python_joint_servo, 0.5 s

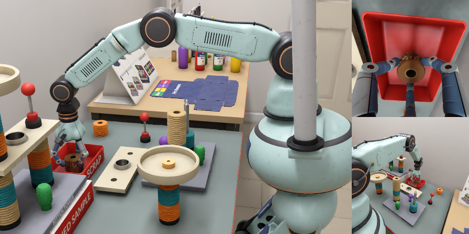R joints -15 66 56 -3 51 35, 612 178 42, 0 0 -100, 95 -30 0, 51, tips 0 -34 146, 30 17 146, -29 16 146. Torso joints 281. Base. Camera -96 1153 706, 31 -86 -40, -94 -34 0
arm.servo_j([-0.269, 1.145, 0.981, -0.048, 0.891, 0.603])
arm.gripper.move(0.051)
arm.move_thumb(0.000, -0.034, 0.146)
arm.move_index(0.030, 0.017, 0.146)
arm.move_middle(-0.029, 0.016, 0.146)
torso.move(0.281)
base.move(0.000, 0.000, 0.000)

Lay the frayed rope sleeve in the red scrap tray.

arm.servo_j([-0.270, 1.147, 0.981, -0.050, 0.890, 0.605])
arm.gripper.move(0.075)
arm.move_thumb(0.000, -0.045, 0.146)
arm.move_index(0.039, 0.023, 0.146)
arm.move_middle(-0.040, 0.023, 0.146)
